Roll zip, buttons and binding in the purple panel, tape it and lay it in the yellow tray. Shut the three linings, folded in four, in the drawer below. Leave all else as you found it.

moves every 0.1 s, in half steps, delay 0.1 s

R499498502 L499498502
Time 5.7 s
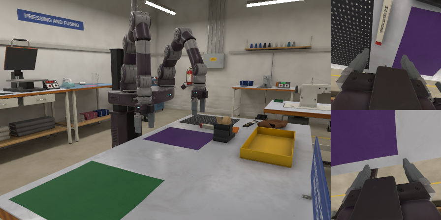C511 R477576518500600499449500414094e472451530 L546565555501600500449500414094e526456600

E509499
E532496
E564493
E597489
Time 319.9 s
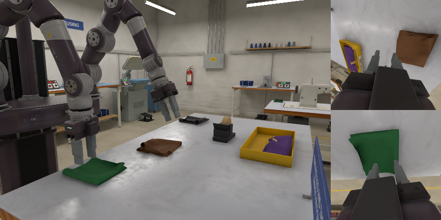C511 R441573417502600504458504410044e407455420 L510551466535591476425542551036e454440492

R497542488
R498538497
R497528499
R497514499
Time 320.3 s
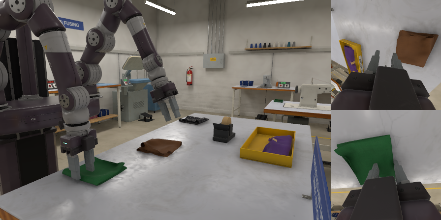C511 R440582413503600506453506412044e411462416 L510551466535591476425542551036e454440492

hold
hold
R498504501
hold
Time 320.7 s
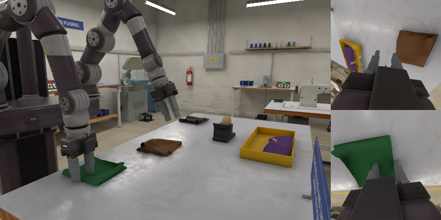C511 R440584412503600505453506412044e411463416 L510551466535591476425542551036e454440492

R499504503
R504504509
R506504515502500499490
R505504518503500501490
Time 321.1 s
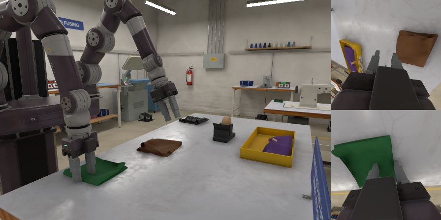C511 R441584413503600505453506412042e412463416 L510551466535591476425542551036e454440492

R505504518503500501490
R507504517502500499490
R505504514502500499490
R501504509500500500490
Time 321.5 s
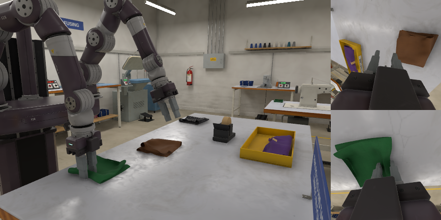C511 R443584417504600505453506412025e413463418 L510551466535591476425542551036e454440492

R498504504500500500490
R497504502501500502492
R497504502501500502493
R496504501500500500495
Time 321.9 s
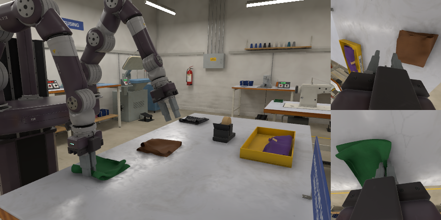C511 R443584417503600505453506412010e413463419 L510551466535591476425542551036e454440492

R496504501500500500495
hold
hold
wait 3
R499478506
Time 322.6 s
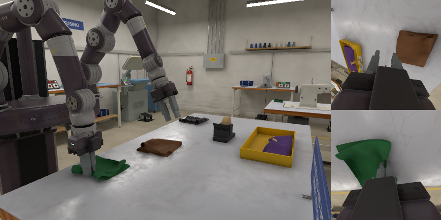C511 R443584417503600505453506412006e413463419 L510551466535591476425542551036e454440492

R504452509
R508436512498500501500
R505432511498502501500
R506428508498502501500
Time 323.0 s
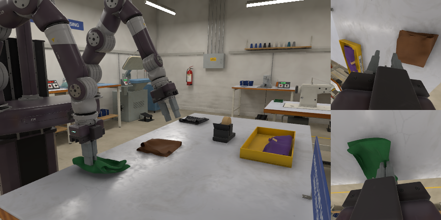C511 R445573419503600505452506412006e409457421 L510551466535591476425542551036e454440492

R505424504497502502500
R503422498
R498422489498502501500
R489430469499502503500
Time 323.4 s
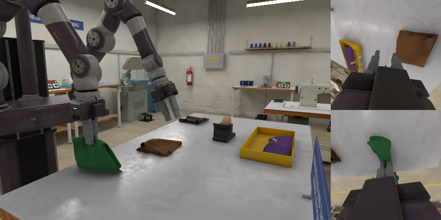C511 R446557419502600503451504413006e401448423 L510551466535591476425542551036e454440492

R479444451498502504500
R473460439
R469470434498502501500
R468476435498502501500
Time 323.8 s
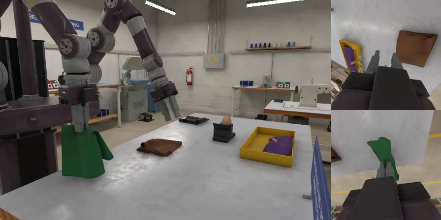C511 R441546409501600502450502414006e392442421 L510551466535591476425542551036e454440492

R470480438497502502500
R472482441
R474484448497500502500
R482490466
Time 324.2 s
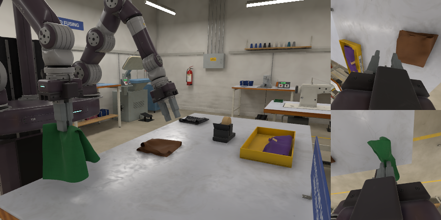C511 R435542395501600501449501414006e387440417 L510551466535591476425542551036e454440492

hold
R497498499
hold
hold
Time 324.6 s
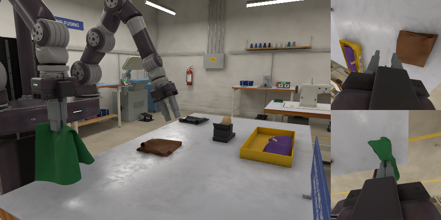C511 R434541393500600500449500414006e386439416 L510551466535591476425542551036e454440492

hold
hold
hold
hold
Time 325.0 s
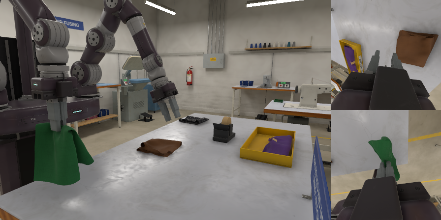C511 R434541393500600500449500414006e386439416 L510551466535591476425542551036e454440492

hold
hold
hold
hold
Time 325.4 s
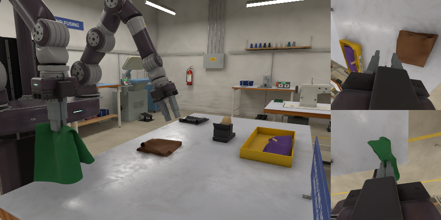C511 R434541393500600500449500414006e386439416 L510551466535591476425542551036e454440492

hold
hold
hold
hold
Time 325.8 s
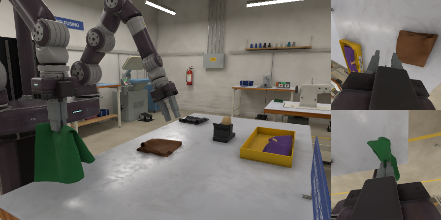C511 R434541393500600500449500414006e386439416 L510551466535591476425542551036e454440492

hold
B497503500
B491508501
B484514502
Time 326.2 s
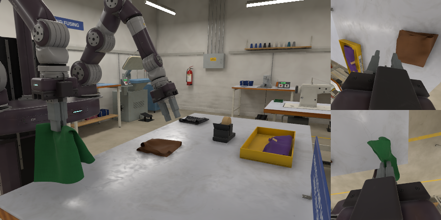C511 R434541393500600500449500414006e386439416 L510552467535591477425542551036e454440493

B477521502
B470527502
B464532503
B459536504
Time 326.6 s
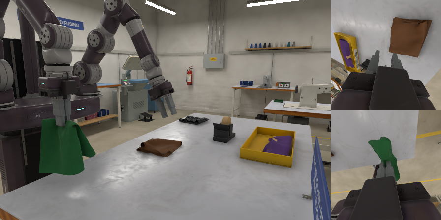C511 R431541408500600500449500414006e383439429 L506551483535591477424542550036e450440506

B455539504
B452542504
B450544505
B449545505
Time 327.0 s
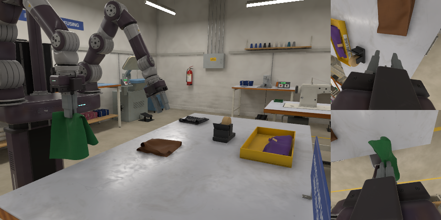C511 R425541435500600500450500413006e377439454 L499551510535591477424542549036e444440532

B449545505
B451544504
B453542504
B457539504
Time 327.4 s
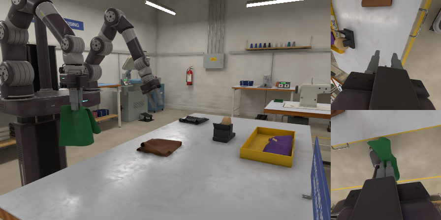C511 R418541465500600500452500413006e370439483 L491551541535591477423542548036e436440562

B461534504
B466529503
B472525503
B479519502
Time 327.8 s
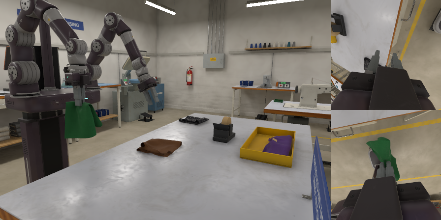C511 R413541487500600500453500412006e365439505 L485551564536591478423542547036e429440585

B486512501
B493506501
hold
hold
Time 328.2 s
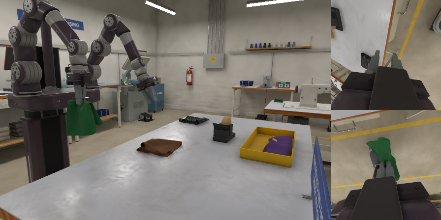C511 R411541494500600500453500412006e362439514 L483551571536591478422542547036e426440594

hold
hold
hold
hold
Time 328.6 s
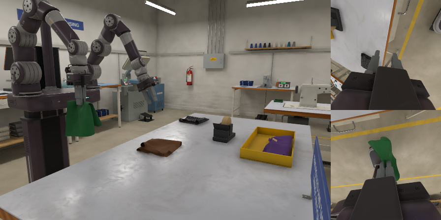C511 R411541493500600500453500412006e362439514 L483551570536591478422542547036e426440594

hold
hold
hold
hold
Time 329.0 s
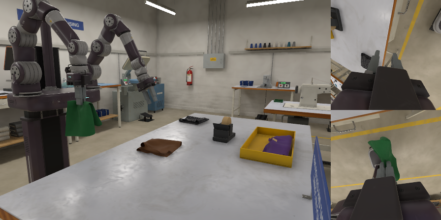C511 R411541493500600500453500412006e362439514 L483551570536591478422542547036e426440594

hold
hold
hold
hold
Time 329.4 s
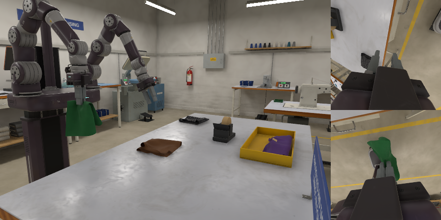C511 R411541493500600500453500412006e362439514 L483551570536591478422542547036e426440594

hold
hold
hold
hold
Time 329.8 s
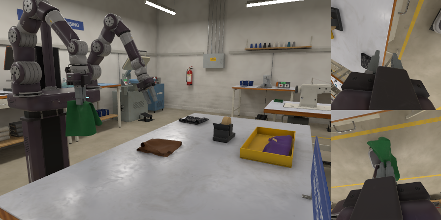C511 R411541493500600500453500412006e362439514 L483551570536591478422542547036e426440594

hold
hold
L493506493499500498500
L489516486498500497500
L488520484497500495500
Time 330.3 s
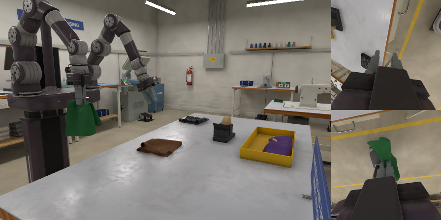C511 R411541493500600500453500412006e362439514 L483552570536591478422542547036e427440593

L487520487496500493500
L484526482496500493500
L476540472495500491500
L471552464494500490500
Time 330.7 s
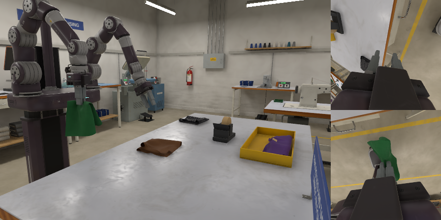C511 R411541493500600500453500412006e362439514 L481557566540588475424547546036e426445591

L469558461493500488500e502550468
Re498500501 L468560459493500485500e513552459
L468564459493498485500
L468564459492498486500
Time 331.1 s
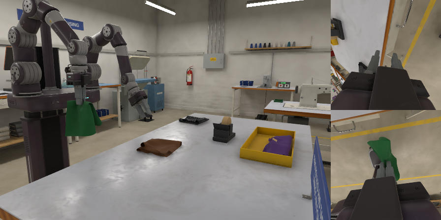C511 R411541493500600500453500412006e362439514 L475569557548583471429556543036e426456585

L467564457492500486500
L466562455492500486500
L466560455492500486500
L468560459492502486500
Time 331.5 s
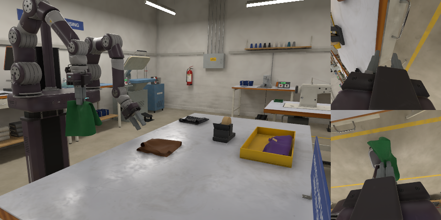C511 R411541493500600500453500412006e362439514 L469583547557576467435566539036e428471572

L468556463493500488500
L469552465491500489500
L471550464491500489500
L478540471495500491500
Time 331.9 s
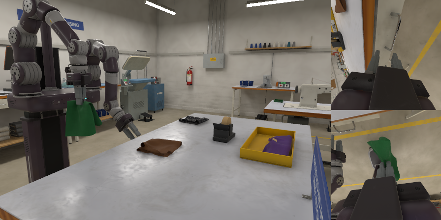C511 R411541493500600500453500412006e362439514 L462596538564568463442574535036e425487561

L485520488
hold
L497500502498502501500
L498500501
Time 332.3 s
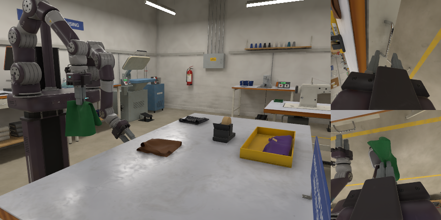C511 R411541493500600500453500412006e362439514 L459601535566564462445577533036e422494556

hold
hold
hold
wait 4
L501502497500500500496
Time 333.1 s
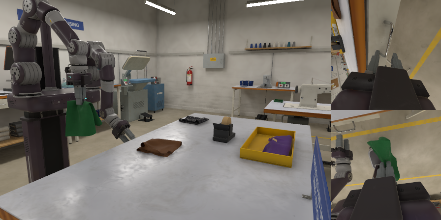C511 R411541493500600500453500412006e362439514 L459601535566564461445577533036e422495556

L512524478
L525546461
L530544465
L528530476
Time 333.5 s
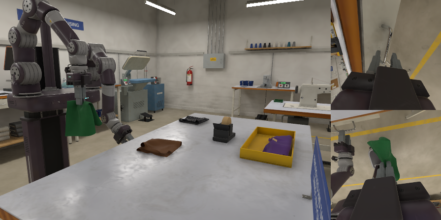C511 R411541493500600500453500412006e362439514 L463608529566564461445577533032e423500554

L520518487
L513512494
hold
hold
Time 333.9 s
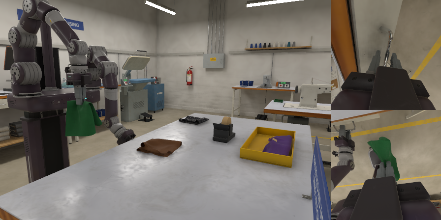C511 R411541493500600500453500412006e362439514 L467612526566564461445577533032e425506554

hold
L500498500500500500468
hold
hold
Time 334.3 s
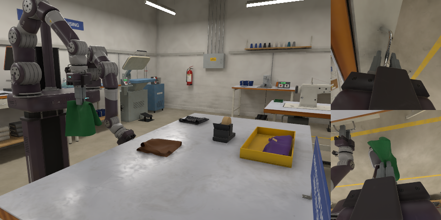C511 R411541493500600500453500412006e362439514 L467613526566564461445576533013e426506554

hold
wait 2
L495496503
L488498507
L481498511
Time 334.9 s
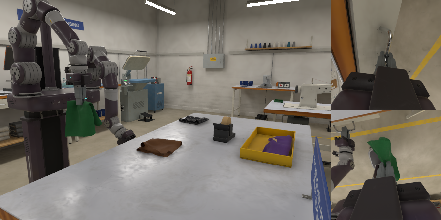C511 R411541493500600500453500412006e362439514 L467613526566565461444576532010e425506554

L473498517
L467498518503500501500
L468498520504500502500
L478498514
